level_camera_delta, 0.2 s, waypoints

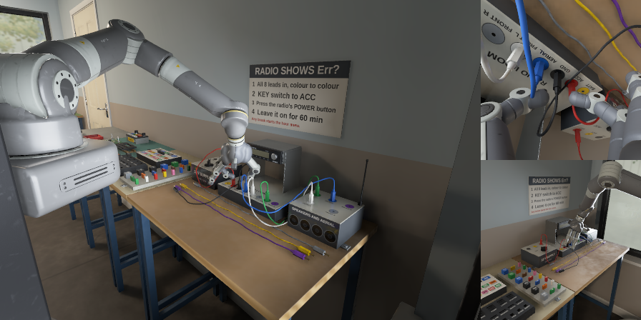R -5 368 955, 5 92 38, -99 0 13, 27, tips 0 -29 158, 30 103 173, 0 22 160, -30 104 172. Base. Camera 1323, 0 29 96, 100 -1 0

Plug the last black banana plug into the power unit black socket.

R491456487499499499535t500482515i500515490m500520512r500516489 B500500500
